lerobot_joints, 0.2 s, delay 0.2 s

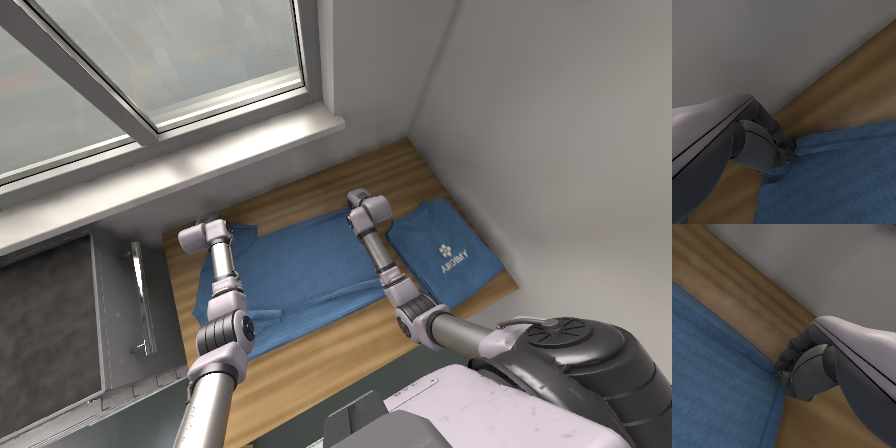R joints 6 -3 85 -5 -54 3, 527 -252 15, 2 0 -100, 100 -4 2, 0, tips 15 44 121, 21 58 125, 5 55 125, -11 51 122, -29 52 110. L joints 35 -3 43 -2 -41 0, 667 237 16, 0 0 -100, -100 4 0, 0, tips 13 -42 124, 21 -51 126, 5 -46 125, -11 -47 122, -28 -49 110. Torso joints 523. Base. Camera 211 -24 830, 33 -16 -93, -43 -90 0
{"right_j1.pos": 6.1, "right_j2.pos": -3.2, "right_j3.pos": 85.5, "right_j4.pos": -4.9, "right_j5.pos": -53.6, "right_j6.pos": 2.9, "right_grip.pos": 0, "right_thumb_x.pos": 15.2, "right_thumb_y.pos": 44.3, "right_thumb_z.pos": 121.2, "right_index_x.pos": 21.4, "right_index_y.pos": 57.8, "right_index_z.pos": 125.2, "right_middle_x.pos": 5.0, "right_middle_y.pos": 55.2, "right_middle_z.pos": 124.8, "right_ring_x.pos": -11.1, "right_ring_y.pos": 51.2, "right_ring_z.pos": 121.6, "right_little_x.pos": -29.1, "right_little_y.pos": 52.2, "right_little_z.pos": 109.5, "left_j1.pos": 35.1, "left_j2.pos": -2.9, "left_j3.pos": 43.3, "left_j4.pos": -2.4, "left_j5.pos": -41.3, "left_j6.pos": 0.1, "left_grip.pos": 0, "left_thumb_x.pos": 13.4, "left_thumb_y.pos": -41.5, "left_thumb_z.pos": 124.3, "left_index_x.pos": 20.7, "left_index_y.pos": -50.9, "left_index_z.pos": 125.8, "left_middle_x.pos": 5.0, "left_middle_y.pos": -46.0, "left_middle_z.pos": 124.8, "left_ring_x.pos": -10.7, "left_ring_y.pos": -46.9, "left_ring_z.pos": 121.8, "left_little_x.pos": -28.4, "left_little_y.pos": -48.7, "left_little_z.pos": 109.6, "t1.pos": 523.0, "forward.pos": 0.0, "left.pos": 0.0, "turn_left.pos": 0.0}

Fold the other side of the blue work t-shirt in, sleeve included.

{"right_j1.pos": 7.4, "right_j2.pos": -3.4, "right_j3.pos": 85.7, "right_j4.pos": -5.2, "right_j5.pos": -56.8, "right_j6.pos": 2.7, "right_grip.pos": 0, "right_thumb_x.pos": 19.4, "right_thumb_y.pos": 70.5, "right_thumb_z.pos": 106.7, "right_index_x.pos": 19.4, "right_index_y.pos": 36.8, "right_index_z.pos": 116.2, "right_middle_x.pos": 5.0, "right_middle_y.pos": 45.4, "right_middle_z.pos": 120.6, "right_ring_x.pos": -11.3, "right_ring_y.pos": 51.6, "right_ring_z.pos": 121.5, "right_little_x.pos": -29.3, "right_little_y.pos": 52.1, "right_little_z.pos": 109.5, "left_j1.pos": 34.4, "left_j2.pos": -3.0, "left_j3.pos": 47.5, "left_j4.pos": -2.6, "left_j5.pos": -45.1, "left_j6.pos": 0.1, "left_grip.pos": 0, "left_thumb_x.pos": 20.7, "left_thumb_y.pos": -78.8, "left_thumb_z.pos": 103.3, "left_index_x.pos": 18.8, "left_index_y.pos": -26.9, "left_index_z.pos": 114.1, "left_middle_x.pos": 5.0, "left_middle_y.pos": -37.1, "left_middle_z.pos": 119.6, "left_ring_x.pos": -11.2, "left_ring_y.pos": -47.6, "left_ring_z.pos": 121.8, "left_little_x.pos": -28.8, "left_little_y.pos": -49.5, "left_little_z.pos": 109.6, "t1.pos": 522.8, "forward.pos": -0.1, "left.pos": 0.0, "turn_left.pos": 0.0}
